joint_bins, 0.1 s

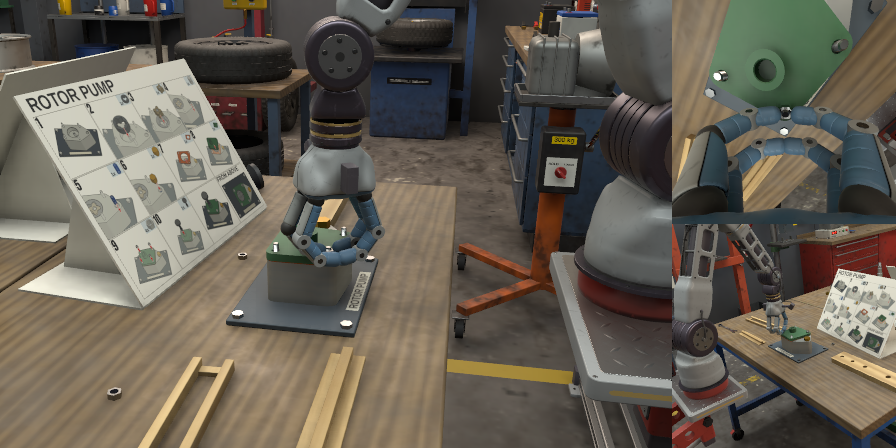R joints -13 16 131 -1 32 161, 692 92 73, 2 0 -100, -84 -54 -1, 9, tips 19 -10 131, 18 15 131, -18 5 129, -18 -5 128. Torso joints 344. Base. Camera 554 849 405, 16 -92 -34, -98 -18 1

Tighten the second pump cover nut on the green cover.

129 128 128 131 128 126 0 127 125 130 128 133 133 128 131 132 128 124 132 128 128 128 128
